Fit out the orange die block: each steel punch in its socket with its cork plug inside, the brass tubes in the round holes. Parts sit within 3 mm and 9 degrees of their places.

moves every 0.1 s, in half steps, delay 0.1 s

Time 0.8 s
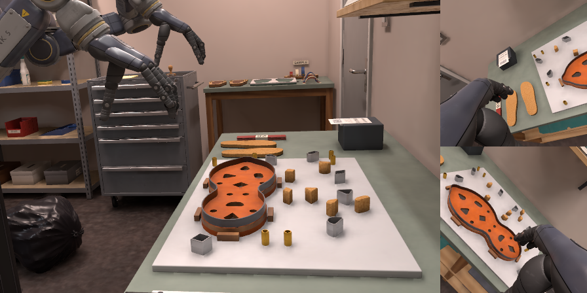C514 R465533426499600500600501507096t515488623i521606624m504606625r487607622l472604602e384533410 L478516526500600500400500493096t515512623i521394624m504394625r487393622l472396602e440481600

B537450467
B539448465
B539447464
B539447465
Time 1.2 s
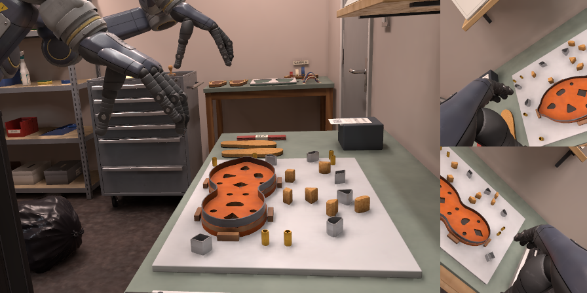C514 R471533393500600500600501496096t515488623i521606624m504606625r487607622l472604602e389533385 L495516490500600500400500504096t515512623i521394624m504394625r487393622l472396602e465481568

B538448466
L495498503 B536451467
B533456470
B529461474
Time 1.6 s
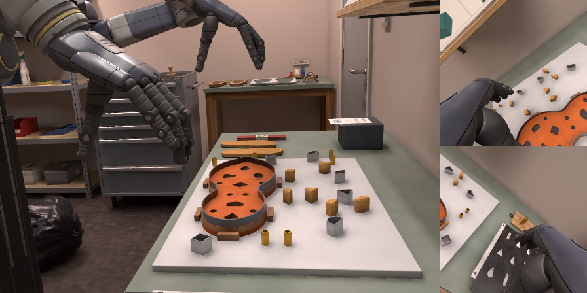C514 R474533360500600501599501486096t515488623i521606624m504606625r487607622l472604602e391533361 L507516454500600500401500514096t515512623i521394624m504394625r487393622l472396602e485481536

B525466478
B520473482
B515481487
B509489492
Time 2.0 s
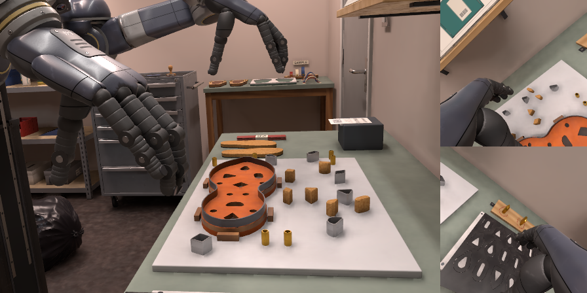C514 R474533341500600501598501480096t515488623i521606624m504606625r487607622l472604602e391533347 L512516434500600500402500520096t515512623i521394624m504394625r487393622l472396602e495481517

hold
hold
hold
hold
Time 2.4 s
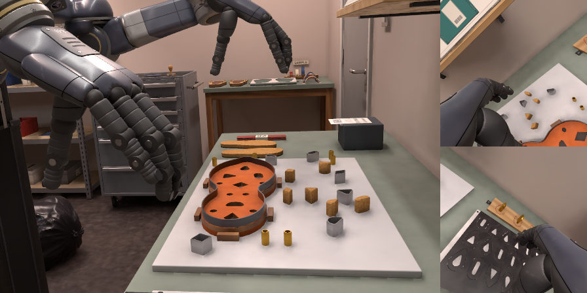C514 R474532341500600500598500480096t515488623i521606624m504606625r487607622l472604602e391533346 L512515434500600500402500520096t515512623i521394624m504394625r487393622l472396602e496481515

hold
hold
hold
hold
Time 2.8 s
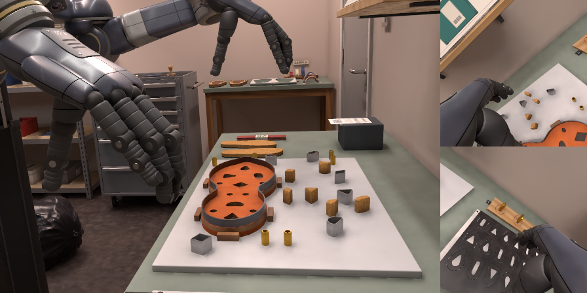C514 R474533340500600501598501480096t515488623i521606624m504606625r487607622l472604602e391533346 L513516432500600500402500520096t515512623i521394624m504394625r487393622l472396602e496481515

L497498505
Lm500502500
Li498500500m500519499r500511501l500502501
Li496500500m500544485r500542494l502524507
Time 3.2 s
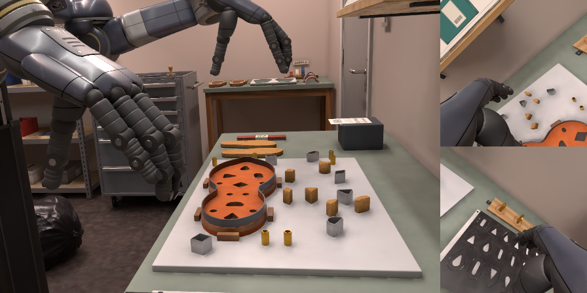C514 R474533340500600500598500480096t515488623i521606624m504606625r487607622l472604602e391533346 L513516432500600500402500520096t515512623i520394624m504405625r488399622l472397603e496481515

Li495500500m501556462r502564467l506554496
Lm502543456r503553447l507562468
Li498500500m502519467r502525453l504539454
Lr501504475l502513464
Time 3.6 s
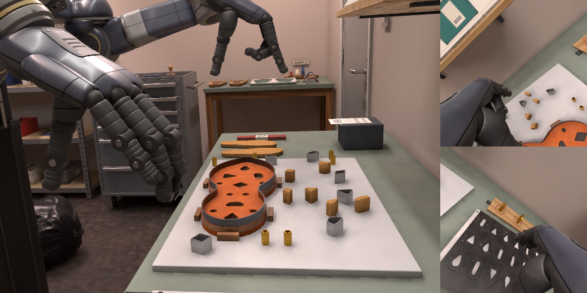C514 R474533340500600500598500480096t515488623i521606624m504606625r487607622l472604602e391533346 L513516432500600500402500520071t515512623i516396624m506456582r490461574l478461578e496481515

Lm501501493
Lt500499500i500501500m500500496r500500497l501500494
L506506509500502500500t500491501i500509501
L518516518500504500500t500488501i500511501
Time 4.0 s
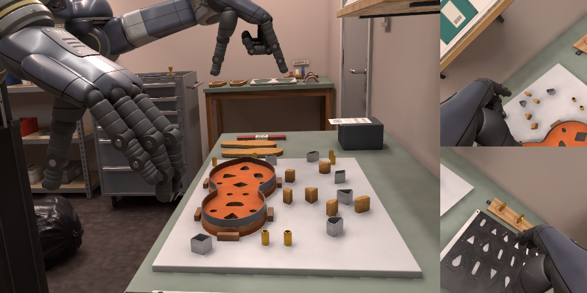C514 R474533340500600501598500480096t515488623i521606624m504606625r487607622l472604602e391533346 L513516433500600500402500521068t515510623i516398625m506456575r490460567l479461561e496481515

L533526529500506500500t500485501i500515501
L546536539500506500500t499487500i499514500l500500499
L553544544500508500500t499487500i499513500
L556548547498510500500t500487500i500512500e501534557
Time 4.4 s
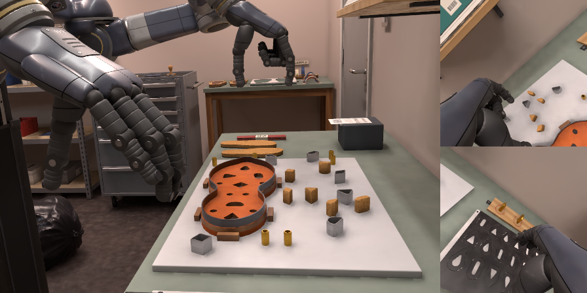C514 R474533340500600500598500480096t515488623i521606624m504606625r487607622l472604602e391533346 L523524440500600501403499526042t515493624i515416625m506456575r490460566l479461560e498488525

L560550550498510498500t500487500i500512500
L563552552500510498500t500489500i500510500
L563552552500512500500t500492500i500505500
L563550552500512500500t500499500i500503500
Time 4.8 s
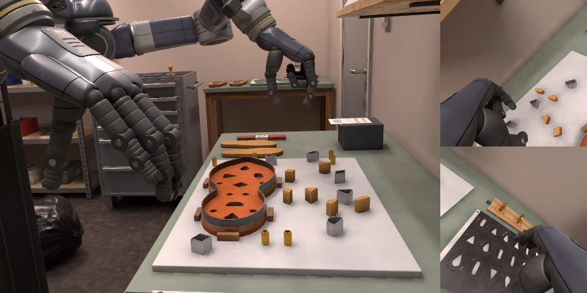C514 R474533340500600500598500480096t515488623i521606624m504606625r487607622l472604602e391533346 L537536451499600500406499534022t515479624i515428625m506456575r490460566l479461560e497497537

L558548548500510498500t501498500i500502500e491532535
L553544544500508498500t501492498i501511498m500500498r500499499l500500499e492528528
L543536537498506500500t500498500i500501500m500500499r500499500l501500500e493524522
L533528529498506500500t501490498i501510498m500500499r500500499l500500499e495524513
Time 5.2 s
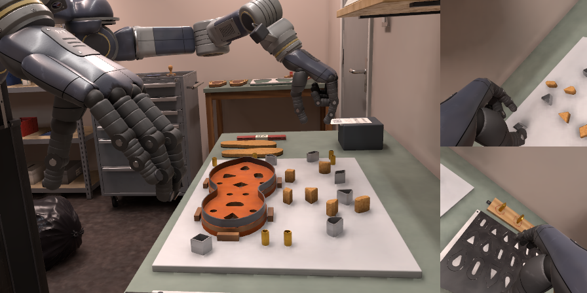C514 R474532340500600500598500480096t515488623i521606624m504606625r487607622l472604602e391533346 L549546460499600500409500540014t515474623i516434624m506456573r490460566l478461559e495503544

L521518520t499503501i499495501m500500501r500500501l500500501e497514507
Le500504500
Li499494501
Lt500503500
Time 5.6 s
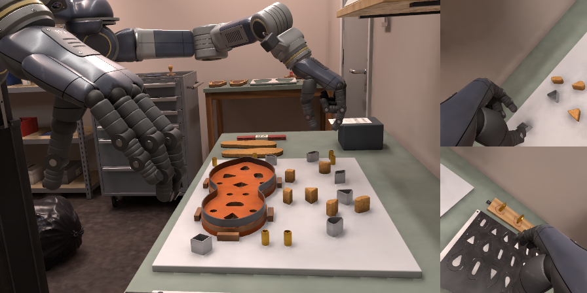C514 R474532340500600500598500480096t515488623i521606624m504606625r487607622l472604602e391533346 L552548463500600500409500542018t515476624i515430625m506456574r490460566l478461560e494505545

Lt500501500
hold
hold
L497498505
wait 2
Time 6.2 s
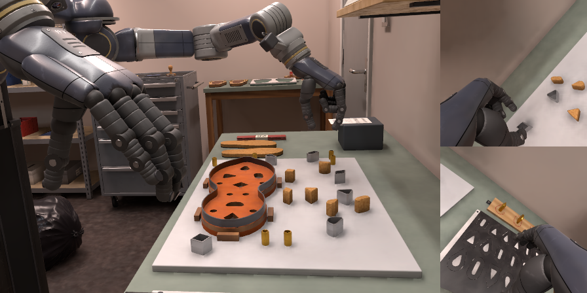C514 R474533340500600500598500480096t515488623i521606624m504606625r487607622l472604602e391533346 L552548463500600500409500542019t515477624i515430625m506456574r490460566l478461560e494505545

L498498502500502500500
L503498503500510500500
L508498506500520500500
L511498512500534498500
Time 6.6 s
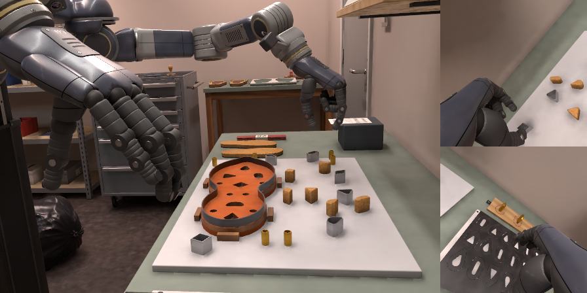C514 R474533340500600501598500480096t515488623i521606624m504606625r487607622l472604602e391533346 L553548463500600500413500549019t515477624i515430625m506456574r490460566l478461560e494506546

L516500517500546498500
L521500520500558500500
L525500521500566500500
L525500519500568500500
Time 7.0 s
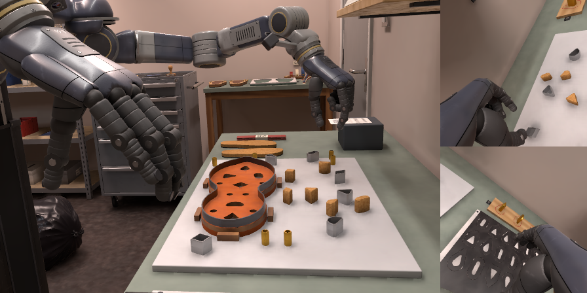C514 R474532340500600500598500480096t515488623i521606624m504606625r487607622l472604602e391533346 L558548467500600500440500580019t515477624i515430625m506456574r490460566l478461560e493511546

L520504516500562500500e512508462
L518510515500550498500e516500460
L513518511500538498500e512502462
L504540507500522498500e507516476
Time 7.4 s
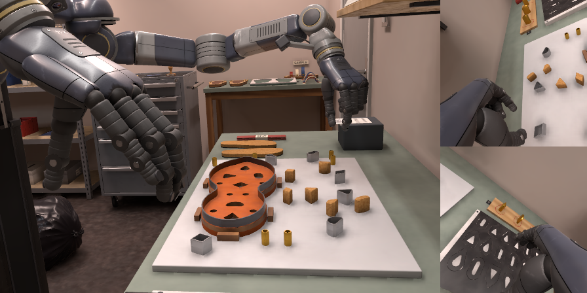C514 R474533340500600500598500480096t515488623i521606624m504606625r487607622l472604602e391533346 L562551470499600500475500597019t515477624i515430625m506456574r490460566l478461560e496513538

L499564504e498530492
L499570504
L499562504
L498546502
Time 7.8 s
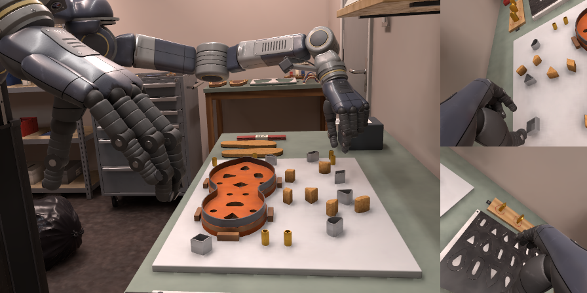C514 R474533340500600500598500480096t515488623i521606624m504606625r487607622l472604602e391533346 L562565470500600500478500598019t515477624i515430625m506456574r490460566l478461560e495520538

L498530500
L496514501
hold
hold
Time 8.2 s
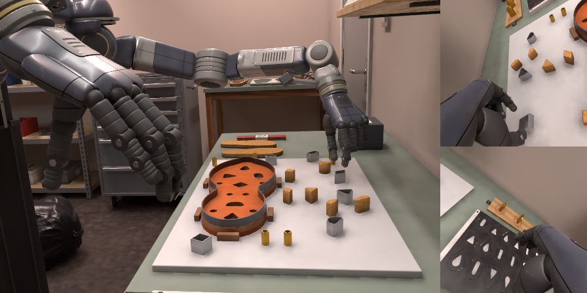C514 R474533340500600500598500480096t515488623i521606624m504606625r487607622l472604602e391533346 L562569470500600500478500598019t515477624i515430625m506456574r490460566l478461560e494522537

hold
L500508502
L502518502500502500500
L500524502
L498522502
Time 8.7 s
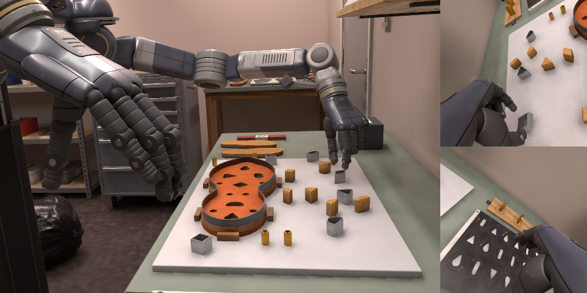C514 R474533340500600500598500480096t515488623i521606624m504606625r487607622l472604602e391533346 L563572470500600500479500598019t515477624i515430625m506456574r490460566l478461560e494524536

L498518502
L498514502t500496500i500504500
L498510502t500495500
L498506502t500495500i500505500
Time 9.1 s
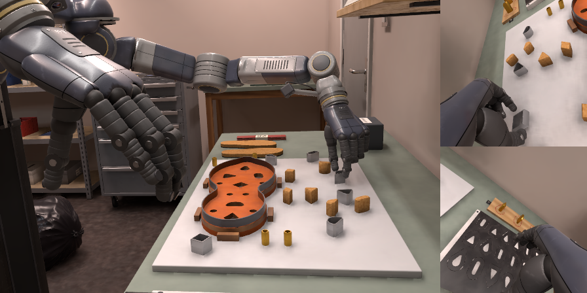C514 R474533340500600500598500480096t515488623i521606624m504606625r487607622l472604602e391533346 L563576470500600500479500598017t515475624i515431625m506456574r490460566l478461560e494525535

Lt500496500i500505500
Lt500496500i500505500
Lt500496500i500505500
Lt500499500i500502500
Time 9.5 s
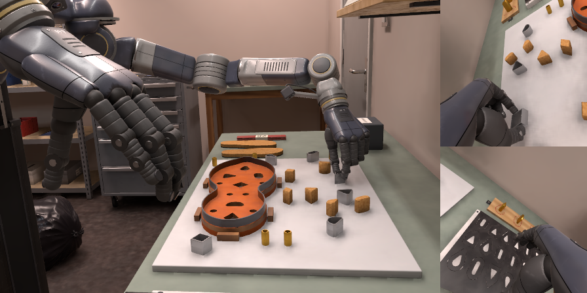C514 R474533340500600500598500480096t515488623i521606624m504606625r487607622l472604602e391533346 L563577470500600500479500598010t515471625i515436626m506456574r490460566l478461560e494526535

L497496503t501495498i501505498m500500499r500500499l501500499
L498484502t501491497i501509497m500500497r500500497l501500497
L498468500t501489496i502511496
L493456497500498500500t501489497m500500497r500500497e506476507
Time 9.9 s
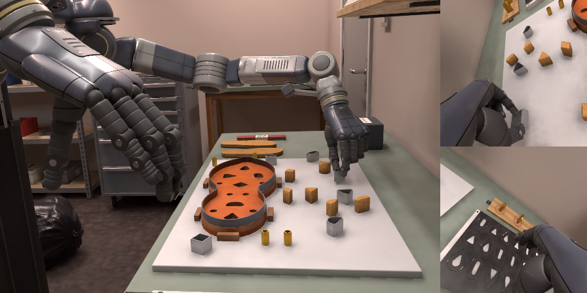C514 R474533340500600500598500480096t515488623i521606624m504606625r487607622l472604602e391533346 L563573470500600500479500598008t515470624i515438625m506456572r490460564l479461558e494524536

L486452493500496500500m500500497r500500497l501500497
L466464477500490500500i501510497m500500497
L446480459500484500500m500500497r500500497
L426492443500478500500m500500497r500500497l500500498
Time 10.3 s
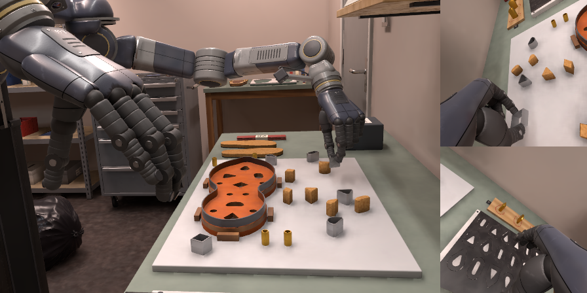C514 R474533340500600500598500480096t515488623i521606624m504606625r487607622l472604602e391533346 L556566464500600500472500596008t515470624i515438625m506456569r490460561l479461555e493522541

L413496433500472500500e492500520
L406498429498470500500m500500497r500499497l500499498e500490508
L406498427498470500500
L405498425498470502500m500500497l500499498
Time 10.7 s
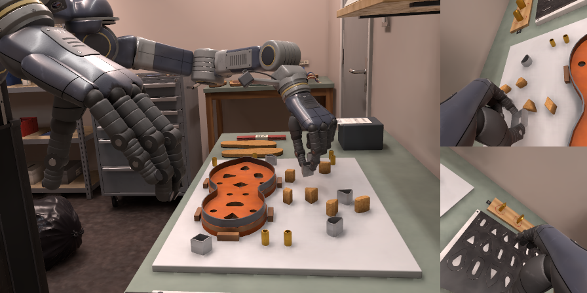C514 R474533340500600500598500480096t515488623i521606624m504606625r487607622l472604602e391533346 L536566449501600500452500588008t515470624i515438625m507456565r490459558l479460553e493521543

L408498426498470502500
L408498426500470500500m500499498r500499499l500499499
L408500428500472500500e519492428
L413500433498472500500
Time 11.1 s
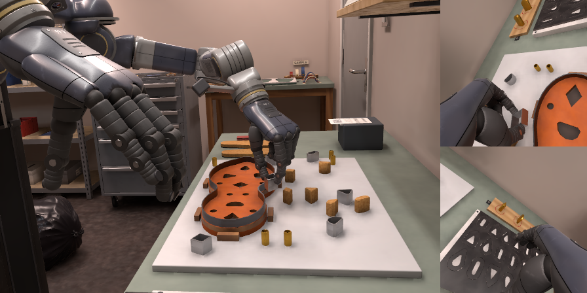C514 R474533340500600500598500480096t515488623i521606624m504606625r487607622l472604602e391533346 L516566432500600500434500575009t515470624i515438625m507455563r490459557l478459551e496519531

R498498502 L423500441498474500500r499499499l500499499
L438508452500480500500
L454516467500486500500
L474522483500492500500e497508470
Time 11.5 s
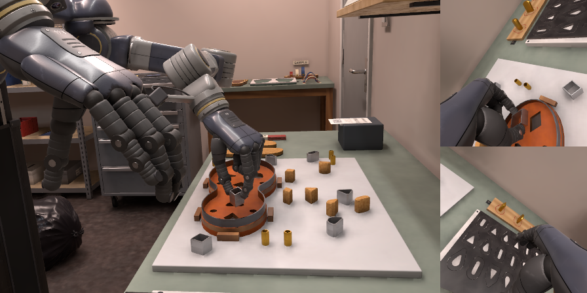C514 R474533340500600501598500480096t515488623i521606624m504606625r487607622l472604602e391533346 L502568420501600500423500564009t515470624i515438625m507455563r490458556l478458551e497521516

L491522498e498506490
L498514502
hold
L498500502
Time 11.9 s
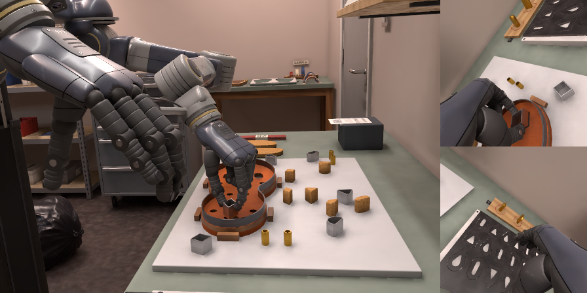C514 R474533340500600500598500480096t515488623i521606624m504606625r487607622l472604602e391533346 L501571420500600500422500563009t515470624i515438625m507455563r490458556l478458551e497522514

hold
hold
L501500504498500500500
L501502504496500501500
L498504502
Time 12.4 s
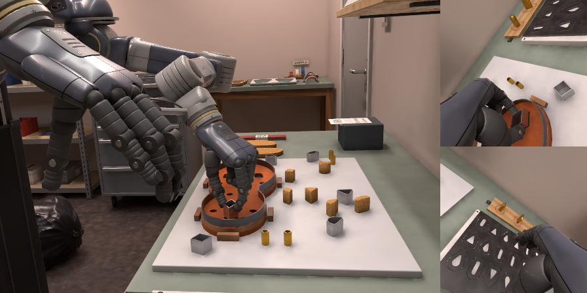C514 R474533340500600501598500480096t515488623i521606624m504606625r487607622l472604602e391533346 L502572420500600499422501563009t515470624i515438625m507455563r490458556l478458551e497523515

L498506502
L498508502
L498508502
hold
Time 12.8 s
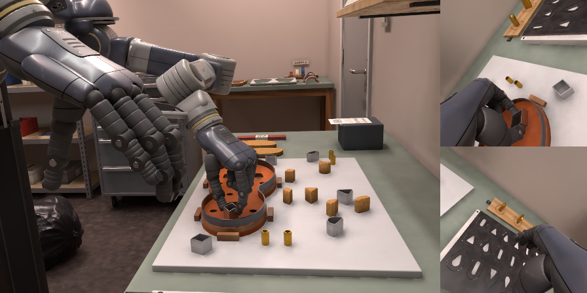C514 R474533340500600501598500480096t515488623i521606624m504606625r487607622l472604602e391533346 L502574420500600498422501563009t515470624i515438625m507455563r490458556l478458551e496524516

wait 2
L498500502
L498502502t500492498i501508498r500499500
L498502502t500497499i500503499r500499500
L498502502t500501500i500499500r500501500
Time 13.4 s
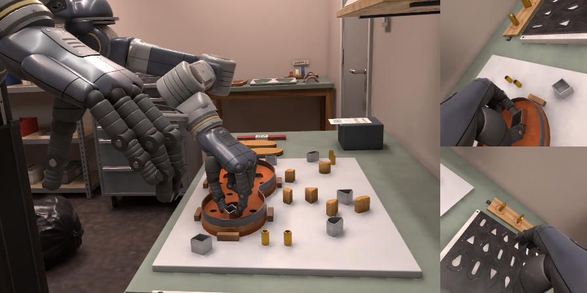C514 R474533340500600500598500480096t515488623i521606624m504606625r487607622l472604602e391533346 L502574420500600498422501563009t515470624i515438625m507455563r490457556l478458550e496525516

L498500502t500502500i500498500r500501500
L498494502t500503500i500497500
L498480502t500503500i500497500
L496468499m500500501l500500501
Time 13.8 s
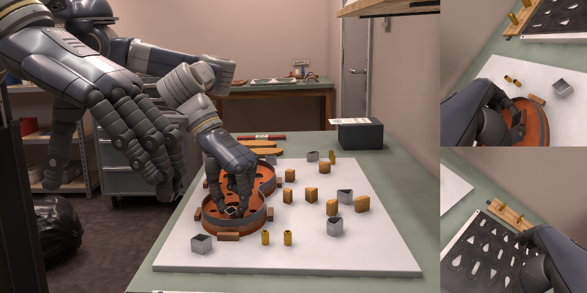C514 R474533340500600500598500480096t515488623i521606624m504606625r487607622l472604602e391533346 L502574420500600498422501563013t515473624i515435625m507455563r490458556l478458550e497524516

L486468483500498498500i500498500m500501505r500502503l500500503e504480472
L473474463502496500500t500503500i500496500m500501506r500501506l500501503e501482449
L463486443502496500500i500496500m500500506r500501505l501502506e493488424
L454496430502496500500m500499504l500501503e487490415
